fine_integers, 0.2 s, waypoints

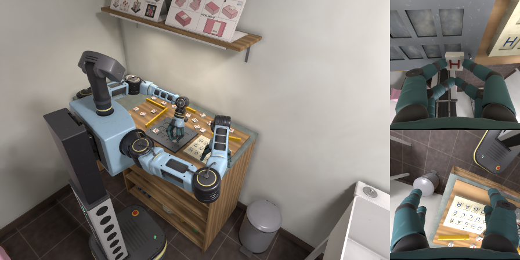R 392 -344 163, 0 0 -100, -50 86 0, 112, tips 19 -66 131, 19 66 131, -19 66 131, -19 -66 131. L 399 -16 70, -42 -13 -90, 14 -99 8, 23, tips 19 19 130, 19 -20 131, -19 -5 126, -19 5 126. Base. Camera -237 -790 967, 56 53 -64, 72 -69 5
39225,-34402,16279,8168,-30305,-54,11170,1857,-6598,13110,1857,6594,13111,-1857,6595,13111,-1857,-6587,13115,39861,-1622,7043,29510,1813,-6700,2293,1857,1886,12985,1857,-2027,13102,-1857,-497,12618,-1857,484,12616,0,0,0

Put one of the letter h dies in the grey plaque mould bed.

39230,-34403,16277,8170,-30307,-35,11170,1857,-6583,13116,1857,6567,13122,-1857,6567,13122,-1857,-6567,13123,39785,-1492,6006,29510,1812,-6701,836,1857,-748,11686,1857,2171,10505,-1857,1924,10901,-1857,-1931,10899,0,0,0
